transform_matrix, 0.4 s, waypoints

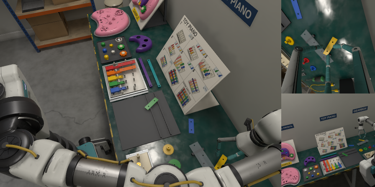R 659 -438 52, -22 5 -98, 33 -94 -12, 41, tips 0 -27 200, 23 14 199, -23 13 200. Base. Camera 304 -490 812, 22 54 -82, 90 -44 -5
matrix: 0.920 0.327 -0.215 0.659 0.345 -0.937 0.055 -0.438 -0.184 -0.125 -0.975 0.052; gripper: 0.041; thumb: 0.000 -0.027 0.200; index: 0.023 0.014 0.199; middle: -0.023 0.013 0.200
base: 0.000 0.000 0.000

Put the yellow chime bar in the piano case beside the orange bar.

matrix: 0.912 0.346 -0.219 0.663 0.363 -0.931 0.044 -0.455 -0.188 -0.120 -0.975 0.038; middle: -0.023 0.014 0.199
